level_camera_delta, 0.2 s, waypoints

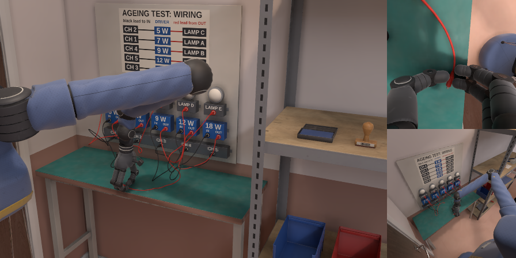R -296 815 1625, -7 100 5, -50 1 -87, 6, tips 0 -15 158, 15 15 158, -15 12 161. Base. Camera 817, 0 32 95, 100 0 0

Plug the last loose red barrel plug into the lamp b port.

R500503500500500500501t500497501i500494502m500501499 B500500500
